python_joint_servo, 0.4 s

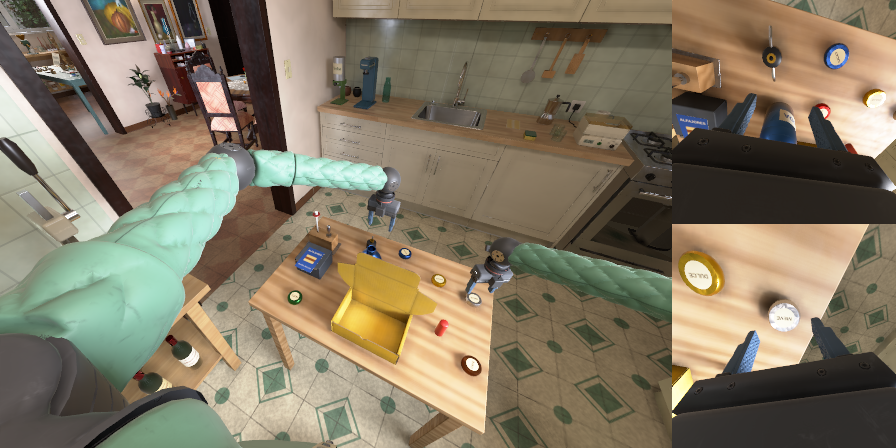R joints 73 47 -103 89 77 -64 27, 791 -315 838, -1 0 -100, 34 -94 -1, 73. L joints 81 26 -102 77 85 -73 43, 894 85 957, 0 0 -100, -17 -99 0, 74. Torso joints 858. Base. Camera 148 23 1623, 70 23 -67, 31 -95 -1
right.servo_j([1.265, 0.815, -1.800, 1.548, 1.349, -1.116, 0.466])
right.gripper.move(0.073)
left.servo_j([1.421, 0.450, -1.783, 1.349, 1.489, -1.270, 0.756])
left.gripper.move(0.074)
torso.move(0.858)
base.move(0.000, 0.000, 0.000)

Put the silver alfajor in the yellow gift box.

right.servo_j([1.230, 0.802, -1.807, 1.517, 1.320, -1.077, 0.456])
left.servo_j([1.329, 0.283, -1.779, 1.128, 1.463, -1.217, 0.719])
torso.move(0.859)
